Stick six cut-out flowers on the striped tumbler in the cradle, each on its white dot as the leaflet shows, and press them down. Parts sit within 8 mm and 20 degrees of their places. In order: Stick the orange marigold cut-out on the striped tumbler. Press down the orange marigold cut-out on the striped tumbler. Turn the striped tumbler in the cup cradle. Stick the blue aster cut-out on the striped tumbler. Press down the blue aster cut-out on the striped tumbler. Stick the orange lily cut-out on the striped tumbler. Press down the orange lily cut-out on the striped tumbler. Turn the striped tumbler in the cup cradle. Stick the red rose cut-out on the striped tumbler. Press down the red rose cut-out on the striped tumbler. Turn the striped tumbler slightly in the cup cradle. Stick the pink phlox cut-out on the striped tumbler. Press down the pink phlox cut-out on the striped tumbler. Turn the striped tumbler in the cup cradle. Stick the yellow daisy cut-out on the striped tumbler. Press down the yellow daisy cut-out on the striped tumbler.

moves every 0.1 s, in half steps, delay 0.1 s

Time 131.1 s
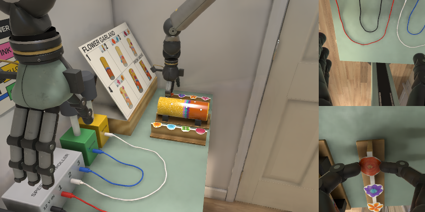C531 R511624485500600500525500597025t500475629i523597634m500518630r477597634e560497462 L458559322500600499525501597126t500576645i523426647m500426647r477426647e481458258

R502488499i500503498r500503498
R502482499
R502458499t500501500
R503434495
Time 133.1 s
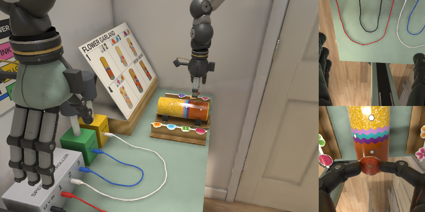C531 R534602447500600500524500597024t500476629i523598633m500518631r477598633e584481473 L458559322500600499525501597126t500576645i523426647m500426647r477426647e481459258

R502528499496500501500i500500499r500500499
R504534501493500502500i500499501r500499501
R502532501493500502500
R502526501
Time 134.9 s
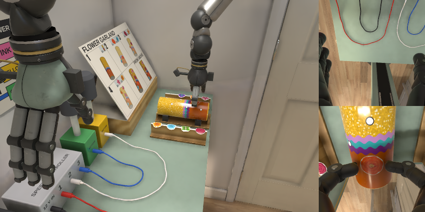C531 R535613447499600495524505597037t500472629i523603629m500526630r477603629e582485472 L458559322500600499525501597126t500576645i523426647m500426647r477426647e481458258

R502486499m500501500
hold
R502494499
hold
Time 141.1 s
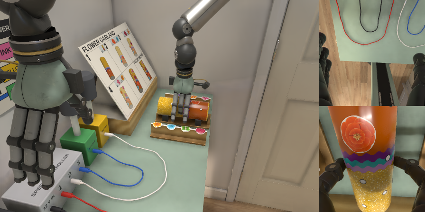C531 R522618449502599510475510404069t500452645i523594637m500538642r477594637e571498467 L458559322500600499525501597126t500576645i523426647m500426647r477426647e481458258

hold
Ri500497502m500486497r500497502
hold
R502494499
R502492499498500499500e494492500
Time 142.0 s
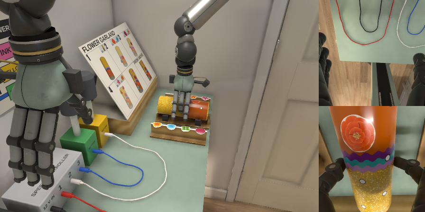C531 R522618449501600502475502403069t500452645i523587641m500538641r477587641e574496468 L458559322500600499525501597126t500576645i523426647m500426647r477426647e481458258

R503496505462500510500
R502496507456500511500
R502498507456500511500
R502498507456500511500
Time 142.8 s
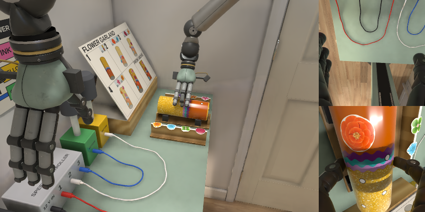C531 R523617451487584447479446419069t500451645i523587641m500538641r477587641e581498469 L458559322500600499525501597126t500576645i523426647m500426647r477426647e481458258

R502502499489500503500
R501506496t500509500m500490499
Rt500503500m500497500
Rt500499500m500500501
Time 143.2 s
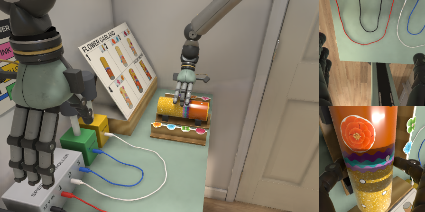C531 R523618451485579441480439423069t500452645i523587641m500538641r477587641e579501468 L458559322500600499525501597126t500576645i523426647m500426647r477426647e481458258

Rm500500501
R502500499t500499500m500500502
Rt500498500m500500503
Rt500496500m500501505
Rt500493500i500505497m500508505r500505497
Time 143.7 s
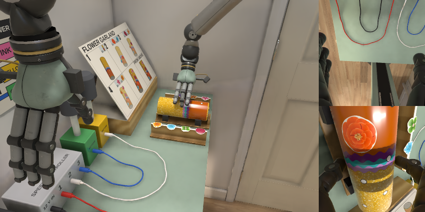C531 R523619451485580441480439423074t500450645i523587641m500542644r477587641e579501467 L458559322500600499525501597126t500576645i523426647m500426647r477426647e481458258

Ri500508494m500512503r500508494
Rt500497500i500511492m500509501r500511492
Rt500500499i500511492m500504499r500511492
Rt500502500i500508493r500508493
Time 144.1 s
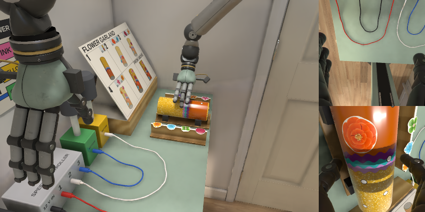C531 R523619451486580441480440423090t500445645i523596635m500552648r477596635e579501467 L458559322500600499525501597126t500576645i523426647m500426647r477426647e481458258

hold
Ri500504496r500504496
Ri500504496r500504496
Ri500504496r500504496
hold
R502496499502500501500
R502486501513500497500
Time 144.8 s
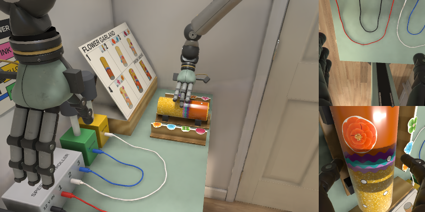C531 R523619451486580441480440423088t500446645i523598633m500552647r477598633e579501468 L458559322500600499525501597126t500576645i523426647m500426647r477426647e481458258

R502474501529500493500t500501500i500505496m500499500r500505496
R501458498547500488500t500505500m500496500
R500448492560500485500t500508499m500492500
R497444479564500484500t500511495m500490496e488464507
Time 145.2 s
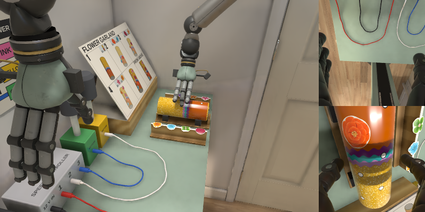C531 R523614452490591459477458412086t500447645i523600632m500551647r477600632e584494471 L458559322500600499525501597126t500576645i523426647m500426647r477426647e481458258

R494446469564500484500t500509494m500489491e457482497
R487460463540500490500t500506494m500489487e449498490
R480474457t500506492m500490487e455502490
R479488453502500499500t500508489m500496493
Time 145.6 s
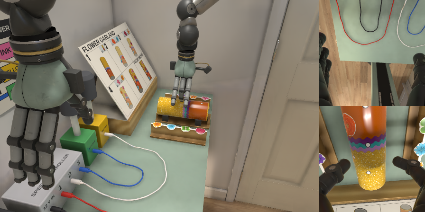C531 R522604447499600499475499403061t500458640i523602630m500537639r477602630e579489471 L458559321500600499525501597126t500576645i523426647m500426647r477426647e481459258

R479494447t500510490m500496496
R477498440t500506497m500499500
R473500437t500498506i500499500m500495498r500499500
R472506435t500495504i500501499m500498500r500501499
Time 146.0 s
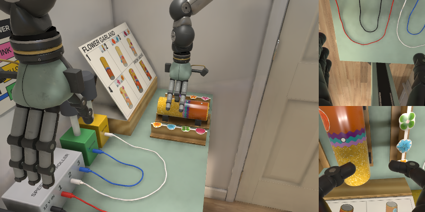C531 R517602437500600500475500403045t500468629i523602630m500531631r477602630e571491469 L458559322500600499525501597126t500576645i523426647m500426647r477426647e481459258

R473514437t500499498
R476526444t500502495
R481538454t500504496
R491548473t500499500m500498499
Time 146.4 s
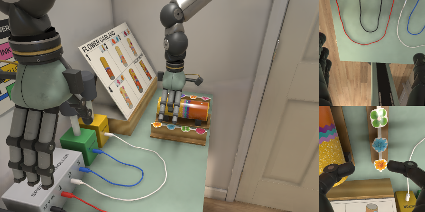C531 R510606424500600500475500403045t500467630i523600631m500529631r477600631e561496463 L458559321500600499525501597126t500576645i523426647m500426647r477426647e481459258

R499552489t500501501i500500499m500494498r500500499
R502552499t500501500i500502498m500499500r500502498e486522482
R502546499t500500499i500502498m500499500r500502498
R501526498t500502498i500502498m500498499r500502498
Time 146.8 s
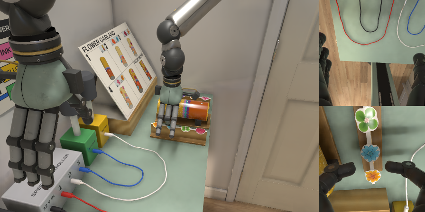C531 R509617420500600500475500403040t500468630i523599632m500526630r477599632e557502458 L458559322500600499525501597126t500576645i523426647m500426647r477426647e481458258

Rt500501499i500503497m500502500r500503497
Rt500502500
Ri500503498m500503501r500503498
hold
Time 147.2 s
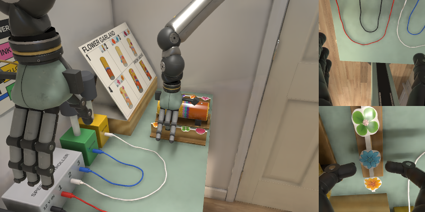C531 R509621420500600500475500403040t500469629i523598633m500527630r477598633e556504457 L458559321500600499525501597126t500576645i523426647m500426647r477426647e481458258

Ri500504496r500504496
R502498501
Ri500502498r500502498
hold
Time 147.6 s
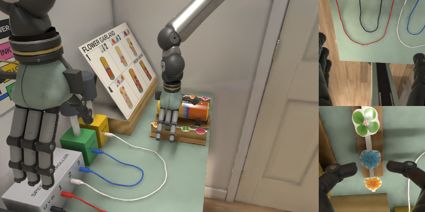C531 R509621420500600500475500403040t500470629i523601630m500528630r477601630e556504457 L458559322500600499525501597126t500576645i523426647m500426647r477426647e481458258

hold
R505510497
R505520497
R505518497
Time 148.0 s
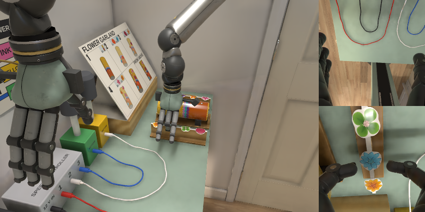C531 R509622420500600500475500403040t500470629i523603629m500528630r477603629e556504457 L458559322500600499525501597126t500576645i523426647m500426647r477426647e481458258

R502508499
R502504499
hold
hold
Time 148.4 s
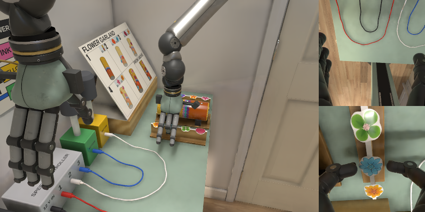C531 R509625420500600500475500403040t500470629i523603629m500528630r477603629e556506456 L458559322500600499525501597126t500576645i523426647m500426647r477426647e481458258

Rt500502500m500498500
Rt500505500m500495500
Rt500505500
Rt500504500m500495500
Rt500503500m500495500
Rt500498500m500495500
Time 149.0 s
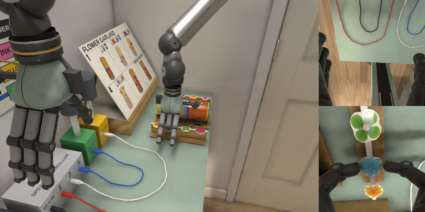C531 R509625420500600500475500403032t500474629i523603629m500523630r477603629e556506456 L458559322500600499525501597126t500576645i523426647m500426647r477426647e481458258

Rm500495500
Rt500500499i500498502m500499499r500498502
Ri500496504m500499499r500496504
Rt500503499i500495504m500498499r500495504
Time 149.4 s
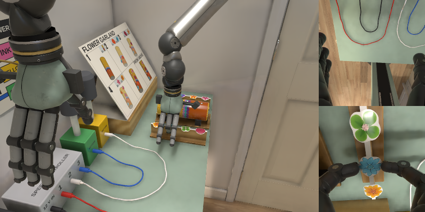C531 R509625420500600500475500403030t500473629i523602629m500520631r477602629e556506456 L458559321500600499525501597126t500576645i523426647m500426647r477426647e481458258

hold
hold
R502496499i500498502r500498502
hold
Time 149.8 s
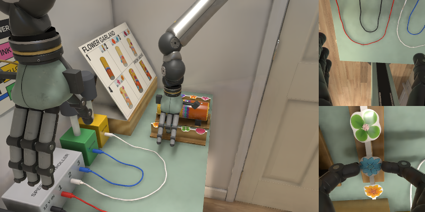C531 R509625420500600500475500403029t500474628i523597633m500520630r477597633e556506456 L458559321500600499525501597126t500576645i523426647m500426647r477426647e481458258

Ri500498502r500498502
Rt500501500i500500499m500498500r500500499
Ri500502498r500502498
Ri500501499r500501499
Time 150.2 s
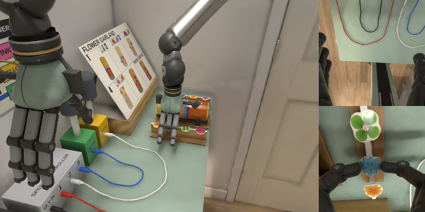C531 R509624420500600500475500403026t500475628i523596635m500519630r477596635e556506456 L458559321500600499525501597126t500576645i523426647m500426647r477426647e481458258

Rt500501500i500499501r500499501
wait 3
R501498498
R501496498i500501499r500501499
R501494498
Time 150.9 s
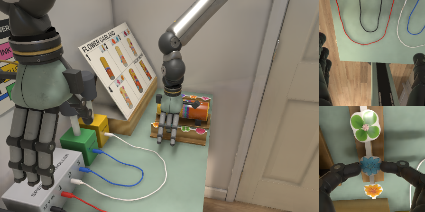C531 R509624420500600500475500403025t500476629i523595635m500519630r477595635e556506456 L458559321500600499525501597126t500576645i523426647m500426647r477426647e481458258

R502490499t500502500
R502484499i500501499r500501499
R500462500i500501499r500501499
R502440501502500499500
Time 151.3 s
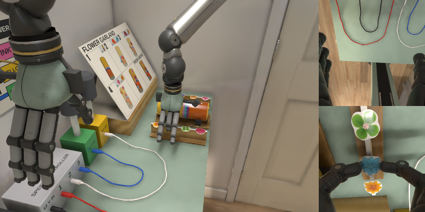C531 R509621420500600500475500403025t500476629i523596634m500519631r477596634e556505457 L458559322500600499525501597126t500576645i523426647m500426647r477426647e481458258

R509426505504500499500i500501499
R520426511
R540440529502500499500m500498499r500501500
R560460545502500499500e551464534
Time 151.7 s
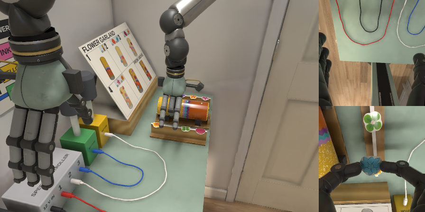C531 R512606422500600502475502403025t500476629i523597633m500519631r477597634e560498462 L458559321500600499525501597126t500576645i523426647m500426647r477426647e481458258

R574476557504500499500
R576490558504500499500r500501499
R573498553502500499500
R568498549502500499500
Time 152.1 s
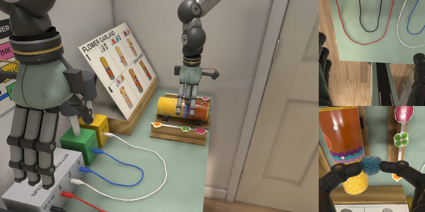C531 R527602435501600504475505403024t500476629i523597633m500519631r477598633e574491469 L458559322500600499525501597126t500576645i523426647m500426647r477426647e481458258

R562498548503500497500
R554498539502500499500
R532498521
R511498505502500501500
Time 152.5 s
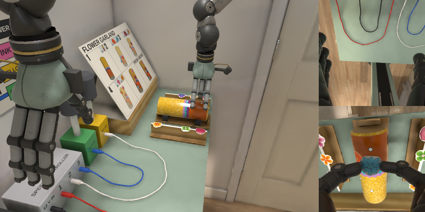C531 R540602444502600506475506403024t500476629i523597633m500519631r477597634e588487473 L458559322500600499525501597126t500576645i523426647m500426647r477426647e481458258

hold
hold
hold
R501498498
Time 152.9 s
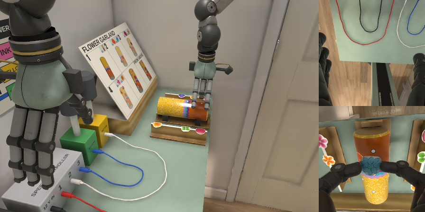C531 R540602444502600507475507403024t500476629i523597633m500519631r477597634e589487473 L458559322500600499525501597126t500576645i523426647m500426647r477426647e481459258

R502506499
R505520497
R507532496
R505536495
